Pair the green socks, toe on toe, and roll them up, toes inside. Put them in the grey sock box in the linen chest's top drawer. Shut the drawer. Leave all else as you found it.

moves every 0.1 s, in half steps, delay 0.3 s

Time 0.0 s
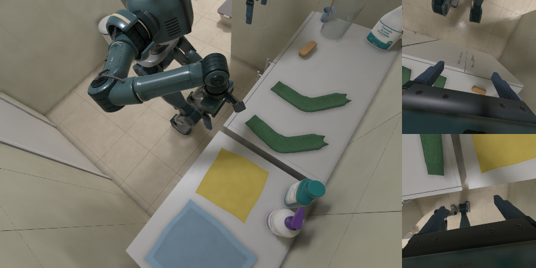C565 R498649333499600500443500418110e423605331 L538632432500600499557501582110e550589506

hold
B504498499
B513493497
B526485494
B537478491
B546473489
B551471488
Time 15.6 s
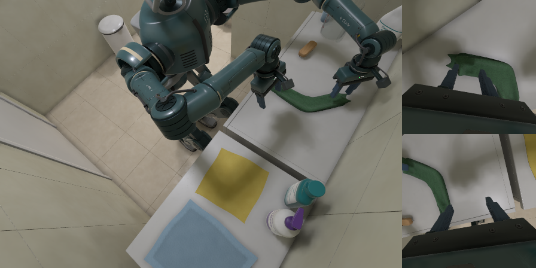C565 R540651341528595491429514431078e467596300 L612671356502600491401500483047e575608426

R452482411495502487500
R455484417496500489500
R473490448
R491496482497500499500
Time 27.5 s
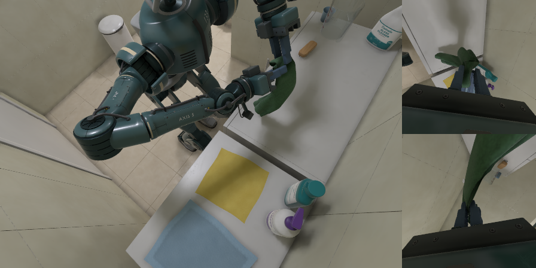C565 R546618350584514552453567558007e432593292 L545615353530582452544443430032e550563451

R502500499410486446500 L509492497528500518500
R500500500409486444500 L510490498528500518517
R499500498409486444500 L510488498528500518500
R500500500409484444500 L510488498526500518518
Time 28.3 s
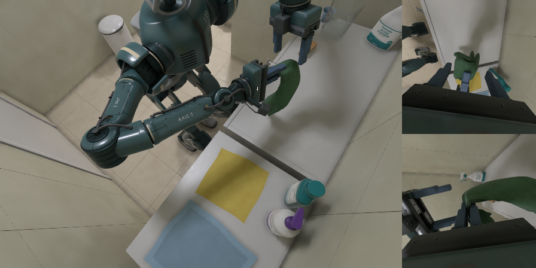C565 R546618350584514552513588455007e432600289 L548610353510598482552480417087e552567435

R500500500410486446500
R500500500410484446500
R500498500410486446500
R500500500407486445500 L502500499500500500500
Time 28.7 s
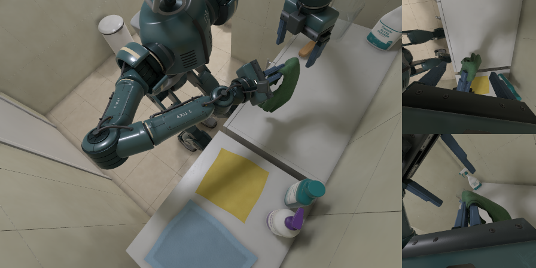C565 R547618350585514551546531417006e432601289 L550607352500600500553500415100e550569426

R498500501409486444500
R500500500410486446500
R500500500410486446500
R501500502408486446500
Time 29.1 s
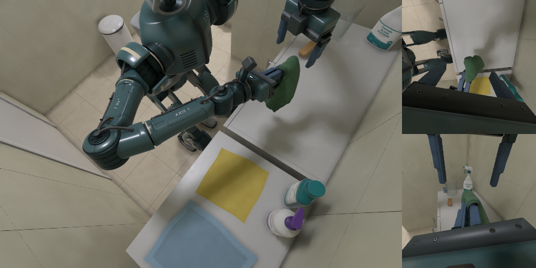C565 R546618350585514552552454428006e432602289 L550607352500600500553500415100e550569426

R500500500410486446500
R500500500410484446500
R500500500409486444500
R500500500409486444500
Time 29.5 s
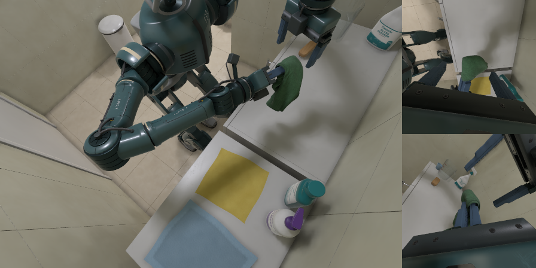C565 R546618350585514552522403490006e432602289 L550607352500600500553500415100e550569426

R498498501410486446500
R500500500410486446500
R501500502409486444500
R500500500410486446500e502522495
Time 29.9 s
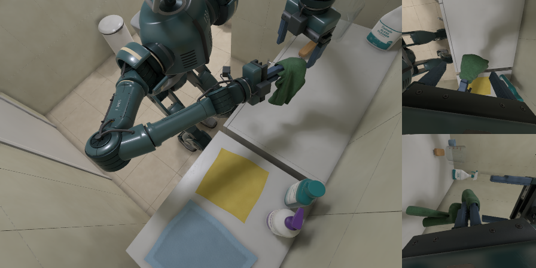C565 R546618350584514552486413546006e432604288 L550607352500600500553500415100e550569426

R500498500410486446500
R499502498407486445500
R500502500407486445500
R500500500410486446500
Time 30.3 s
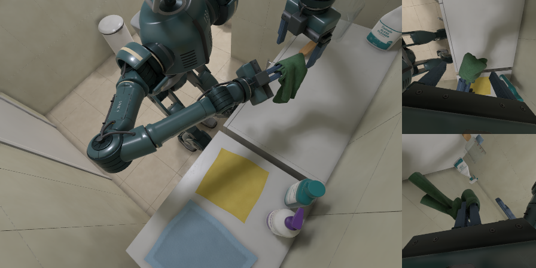C565 R546618350585514552451481585006e432608287 L550607352500600500553500415100e550569426

R500500500410484446500
R500500500429488458500
R500500500465494479500
hold
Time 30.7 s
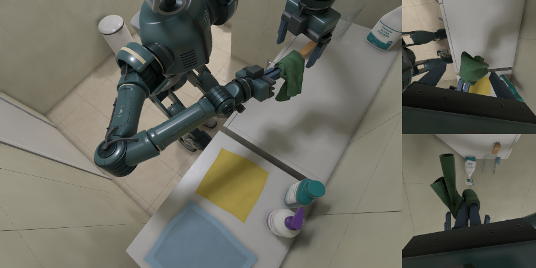C565 R546618350585514551449547572006e433615286 L550607352500600500553500415100e550569426

R500500500499500498500
hold
hold
hold
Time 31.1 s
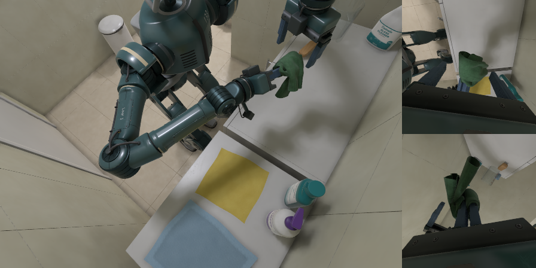C565 R546618350584514552454570555006e433616286 L550607352500600500553500415100e551569426

R500500500473496484500
R500500500445492467500 L500504500
R500500500434490460500 L498522501
R500500500432488461500 L499544503e508504510
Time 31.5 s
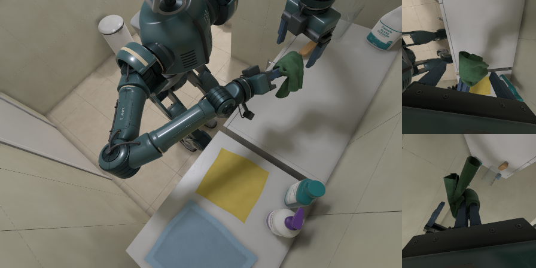C565 R546618350585514552455571554006e433616286 L550607352500600500553500415100e551569426

R501500502432488459500e502506499 L501554502
R501500502437490461500 L499554503500500500485
R500500500459494475500 L499556503
L499552503
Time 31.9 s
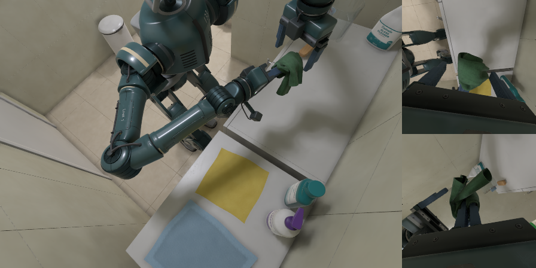C565 R546618350584514552478597510006e433618286 L550614353500600500553500415100e552570427

L498532501
hold
hold
L500500500500500500460
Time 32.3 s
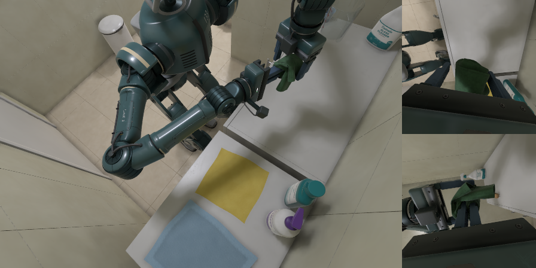C565 R546618350584514552493599485006e434619286 L550625353500600500553500415085e555572428

L500500500500500500460
L500500500500500500460
L500500500500500500460
L500500500500500500460
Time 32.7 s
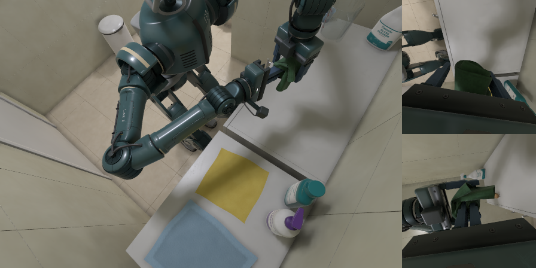C565 R546618350584514552492599486006e434619286 L550625353500600500553500415074e555572428

L500500500500500500490
L500500500500500500490
L500500500500500500490
L500500500500500500490
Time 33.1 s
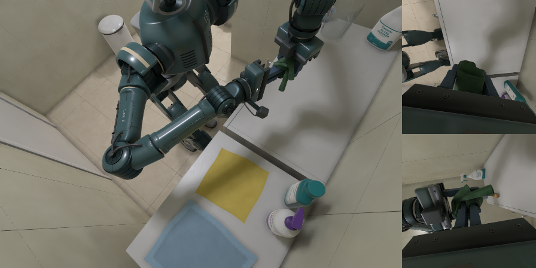C565 R546618350584514552492599486006e433619286 L550625353500600500553500415039e555572428

L498500501500502500490
L498500501500502500490
L498500501500500500490
L498500501500500500490
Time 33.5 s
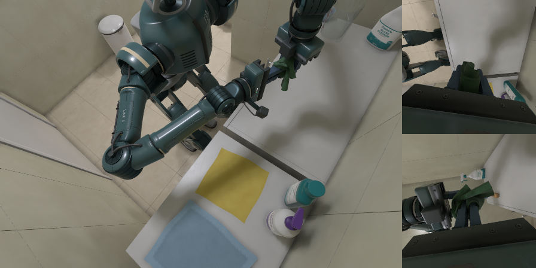C565 R546618350584514552493599486006e433619286 L550625353500600500553500415028e555572428

L498498501500500500491
L498498501500500500491
L498500501500500500492
L498500501500502500492
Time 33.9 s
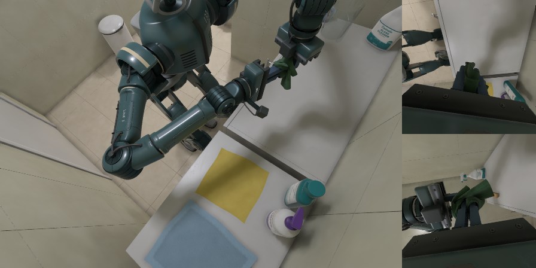C565 R546618350584514552493599485006e433619286 L550625353500600500553500415016e555572428

L498500501500502500493
hold
hold
hold
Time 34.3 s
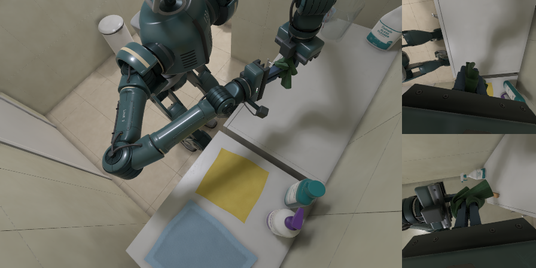C565 R546618350584514552493599485006e433619286 L550625353500600500553500415015e555572428

hold
R501500497500500500510
R501500497500500500507
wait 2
R499500498 L501500502
R496500495 L508500505
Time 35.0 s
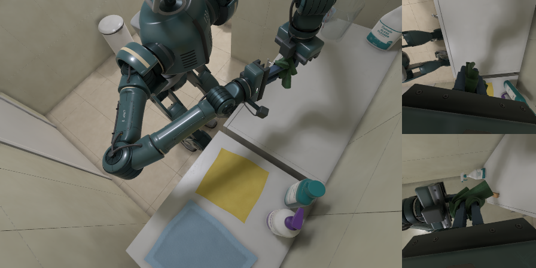C565 R546618350584514552493599485012e433619286 L550625353500600500552500415014e555572428

R488498491 L517502511
R481496488 L523504515
R473496484 L528506518
R467496480 L531506521
R459498475491502503511 L534506524
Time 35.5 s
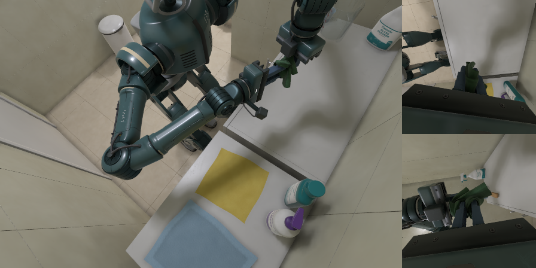C565 R544617348584514552493599486013e431620286 L553626355500600500552500415014e557573430

R449500465467506508500 L534508528
R448512457443508514518 L533510533
R454534449429508522500e463462509 L534510534
R466558447419504530514 L534510534
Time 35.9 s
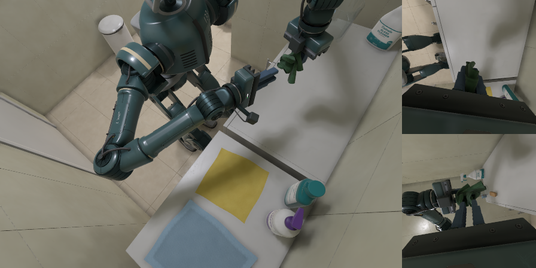C565 R535617343585521549490596475024e420621286 L560627360500600500552500415014e560574435

R480576446413498536500 L534512534
R491588448414492540510 L533512533
R496590448420488544500e565466497 L533512533
R496588448429486545510e568468501 L527508526
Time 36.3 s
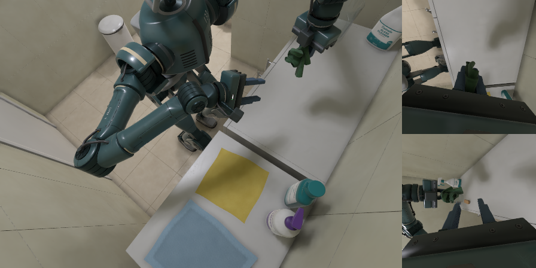C565 R528626333580554527475570434046e418614287 L566629366500600500552500415014e563576442

R495584453443486542500e563478503 L514504514
R497566463460488532500
R497534480480494516500
L500498500
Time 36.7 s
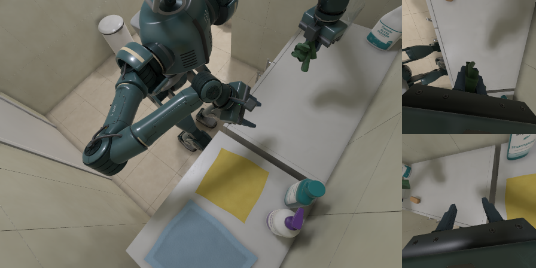C565 R526644322557582495470515406065e431608287 L572631372500600499552499415014e565578447

hold
hold
hold
hold
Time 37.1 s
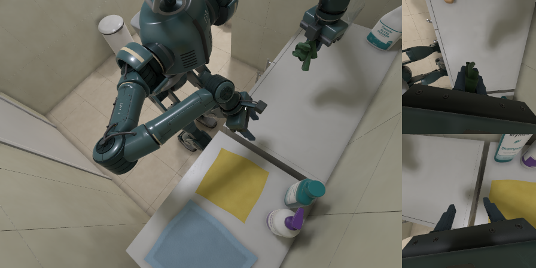C565 R526651318548586486473500404065e434608287 L573631372500600500552500415014e565578447

R501500502
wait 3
B498499498
B494496490
B487491477
B480486464
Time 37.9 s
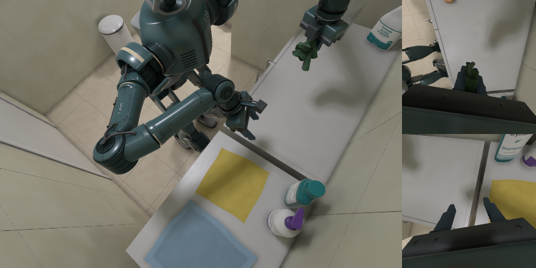C565 R526651319548586486473500404065e434608288 L572631372500600500552500415014e565578447

B473482453
B467478443
B463475434
L498498501500500500500 B459473428
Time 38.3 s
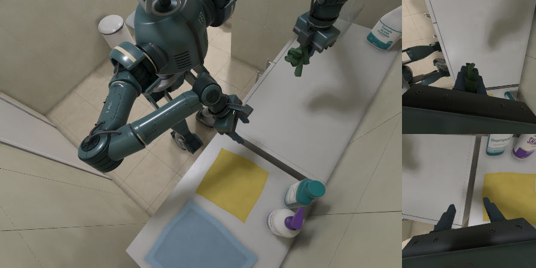C565 R511651314547587482465500406065e412608291 L561631364500600500546500411014e558578437

B457472424
B455472423
B456472423
B457473426
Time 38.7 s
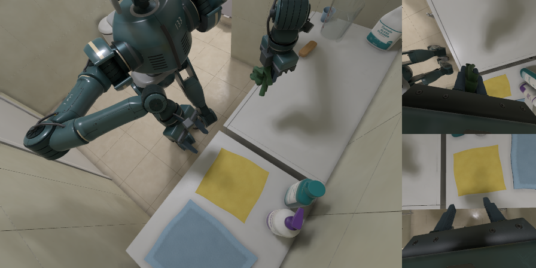C565 R464651308542586472445500417065e367608306 L525631345500600500524500403014e540578419

B460474430
B464477437
B470480446
B476484457
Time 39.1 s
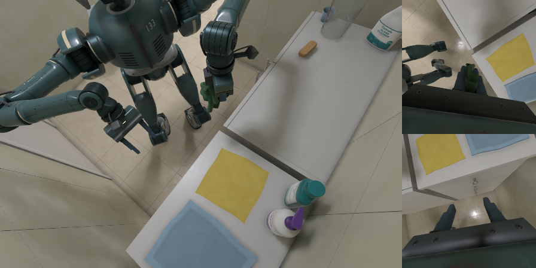C565 R424651312536586465430500429065e324608332 L490631336500600500505500400014e517578404

B483488469
B490493481
hold
hold
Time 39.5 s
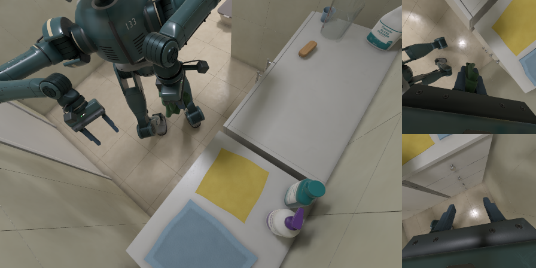C565 R394651320530586459420500440065e301608352 L463631334500600500490500400014e502578397

hold
hold
hold
hold
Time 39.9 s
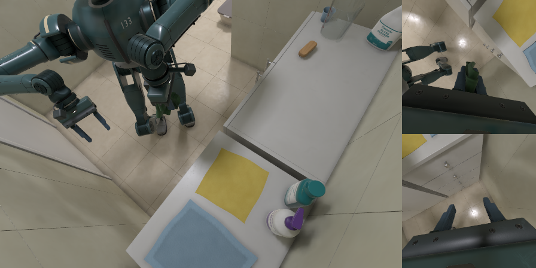C565 R390651321529586459419500442065e299608354 L460631334500600500488500401014e501578397

hold
R531530480494496496500 L500500500500522500500
R563558462490492491500 L500500500500546500500
R577572455490490489500 L502502499500562500500
R576570453488488490500 L500502500500572500500
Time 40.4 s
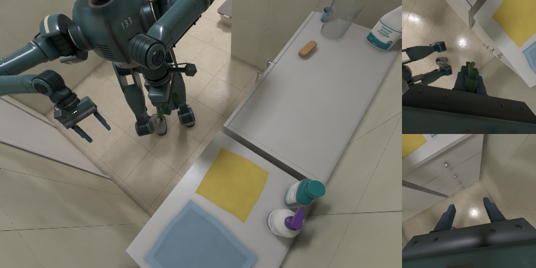C565 R391651321529586458419500442065e300609353 L460631334500600500486500401014e501578397

R575570454488488490500 L498498501500582500500
R575572455488490490500 L500500500503588501500
R577572455487490488500 L500500500501594502500
R577572455487488488500 L500500500500600500500e506514493
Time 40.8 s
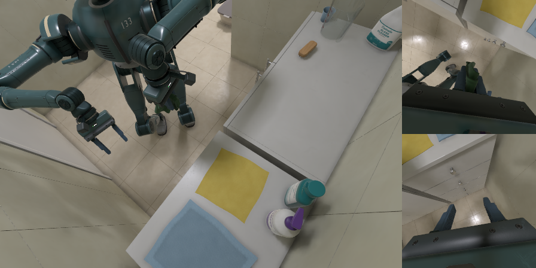C565 R406666311539580454423500436065e311617345 L460631334500600499442499418013e503582395

R575572454487488488500 L500500500500604500500
R575570454488490490500 L500500500500606500500
R575570454488490490500 L500502500500606500500
R572568452488490491497 L500500500500606500500
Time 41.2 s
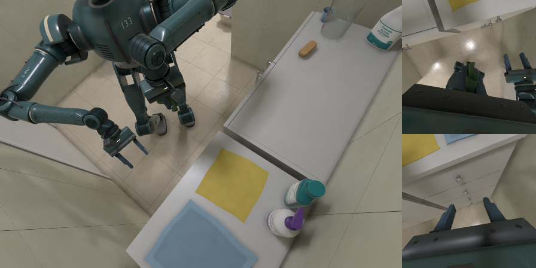C565 R423681301549572451429501430065e324629340 L460631334500600500403500475013e505585394

R564566453493494494500 L500500500502604499500e502512493
R557564453497498497497 L500500500503602501500
R554560455 L500500500501598502500
R550554456500500500493 L500500500501592502500
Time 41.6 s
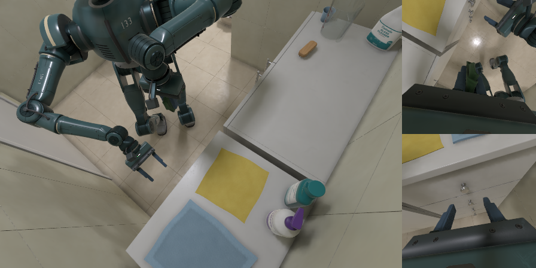C565 R438696291557565449434500425062e338640339 L460631334500600499413500550013e506590392

R540542464 L500500500500584500500
R527530475 L500500500500578500500
R513518484 L500500500500568500500e501504497
R505508490 L500500500500556500500
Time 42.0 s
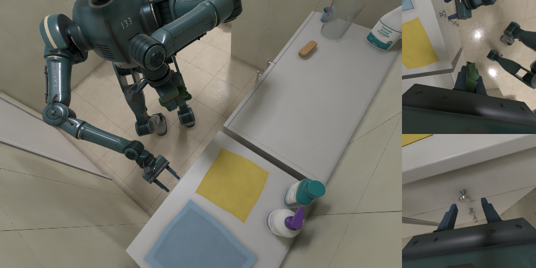C565 R449708282557565450434500425052e355645341 L460631334500600500465500594013e507593390

L500500500500534500500
hold
hold
R497500497500502500460
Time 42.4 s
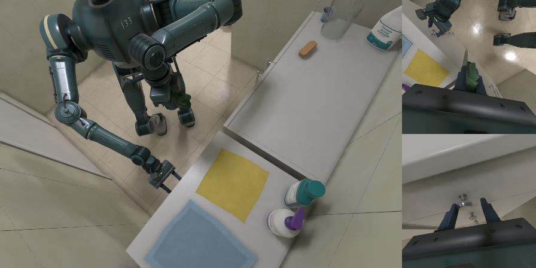C565 R452711280558564450434500425052e359646342 L460631334500600500510501600013e507594390

R497500497500502500460
R497500497498502501460
R492500490498502501460
R488500485498504501464
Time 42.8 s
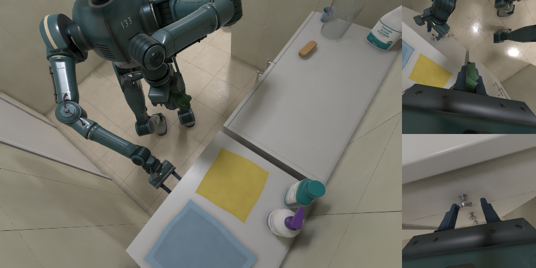C565 R453711281558564450434501424044e359646342 L460631334500600500512500599013e507594390

hold
hold
R486500484
hold
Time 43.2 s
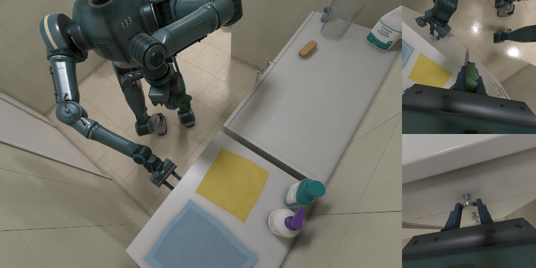C565 R453711282559564450435501424034e359647342 L460631334500600500512500599013e507594390

hold
R471500496501504502500
R455500510
R428502531
R405502550 L492502501
R397502557 L470526488492500501500
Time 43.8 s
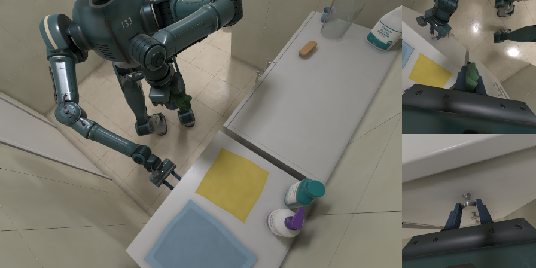C565 R452711283559564451435501424034e356647341 L461631334500600500512500599013e507594390

R401502555 L445552473485500501500
R403502555 L432562465481500501500
R401502555 L430562466481500501500
R402502557 L432562465481498501500
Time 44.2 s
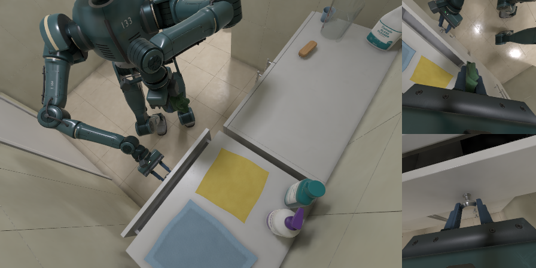C565 R435711296559564450435500424034e333650342 L455637331499600495511505599013e506596387

R404502557 L434564465480498503500
R404502557e407510549 L434564466480500503500e470518471
R404502559e403538574 L435564468482500502500
R406502558e404556597 L435564468487500500500
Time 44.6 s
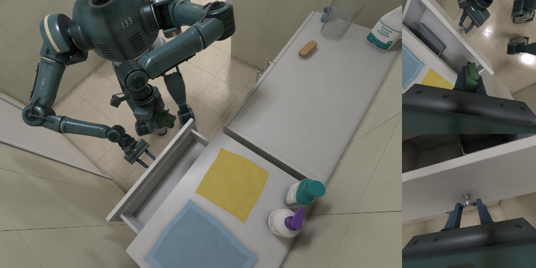C565 R416711311559564450435500424034e314651349 L439652323498598480510520597013e500600380

R409502555e413552606 L438568470
R421502546e432534593 L441570473
R438502533499504503500e451516569 L444564476
R461502514e472504540 L465540485
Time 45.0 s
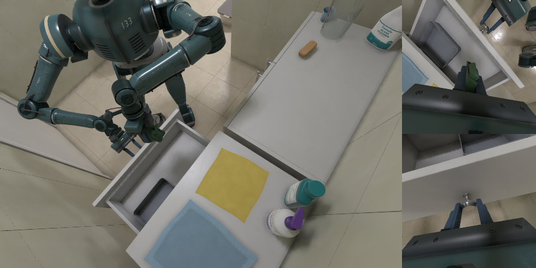C565 R401711322559564450435501424034e296661366 L427665317497596473510527596013e491606373

R477502502e489500517 L487514494
hold
hold
hold
